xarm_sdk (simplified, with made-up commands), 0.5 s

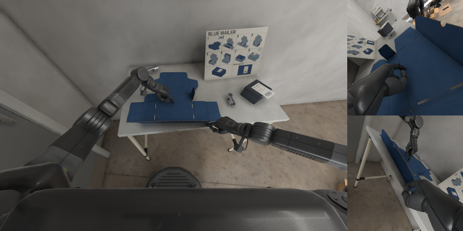R 352 -232 7, 13 11 -99, 74 66 17, 0, tips 33 78 94, 28 106 124, 6 40 64, -10 38 59, -22 37 54. L 558 68 13, 0 3 -100, -9 100 3, 0, tips 33 -78 95, 29 -110 121, 5 -40 64, -10 -38 58, -22 -38 54. Base. Head 0 55. Camera 82 -2 588, 54 0 -84, 0 -100 0
right.set_servo_cartesian([352.5, -232.1, 7.5, 170.2, 0.0, 131.7])
right.set_gripper_position(0)
right.move_thumb(33.2, 78.4, 94.5)
right.move_index(28.2, 106.3, 124.0)
right.move_middle(5.6, 39.8, 64.5)
right.move_ring(-10.1, 37.5, 59.0)
right.move_little(-22.0, 37.2, 54.0)
left.set_servo_cartesian([558.4, 67.7, 12.7, 178.2, 0.1, -175.0])
left.set_gripper_position(0)
left.move_thumb(32.5, -78.4, 94.6)
left.move_index(28.6, -110.1, 121.2)
left.move_middle(5.1, -40.1, 63.6)
left.move_ring(-9.7, -38.1, 58.3)
left.move_little(-22.2, -37.9, 54.2)
base.move(0.0, 0.0, 0.0)
head.move(0.0, 55.0)

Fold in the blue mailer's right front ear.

right.set_servo_cartesian([408.9, -233.4, 23.0, 170.3, -0.1, 147.7])
right.move_thumb(33.1, 78.9, 94.1)
right.move_index(29.2, 110.0, 121.8)
right.move_middle(5.8, 39.5, 64.6)
right.move_ring(-10.1, 37.7, 58.7)
right.move_little(-21.7, 37.0, 54.7)
left.set_servo_cartesian([556.3, 68.9, 6.2, 176.9, 0.0, -175.2])
left.move_thumb(32.5, -78.4, 94.7)
left.move_index(29.0, -107.3, 122.2)
left.move_middle(5.0, -40.1, 63.5)
left.move_ring(-9.7, -38.1, 58.2)
left.move_little(-22.0, -38.0, 54.1)
